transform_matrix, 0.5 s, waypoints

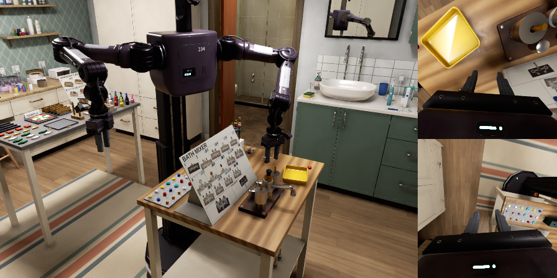R 204 -469 311, 0 0 -100, -64 77 0, 36. L 390 263 116, 0 0 -100, -5 -100 0, 44. Base. Camera 1337 -781 814, -75 53 -40, 58 81 -1
right matrix: -0.771 -0.637 0.001 0.204 -0.637 0.771 -0.001 -0.469 0.000 -0.002 -1.000 0.311; gripper: 0.036
left matrix: 0.999 -0.049 0.003 0.390 -0.049 -0.999 0.003 0.263 0.003 -0.003 -1.000 0.116; gripper: 0.044
base: 0.000 0.000 0.000

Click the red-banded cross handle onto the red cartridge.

right matrix: -0.771 -0.637 0.001 0.204 -0.637 0.771 -0.001 -0.469 0.000 -0.002 -1.000 0.310
left matrix: 0.851 0.525 0.002 0.276 0.525 -0.851 0.000 0.354 0.002 0.001 -1.000 0.083; gripper: 0.043
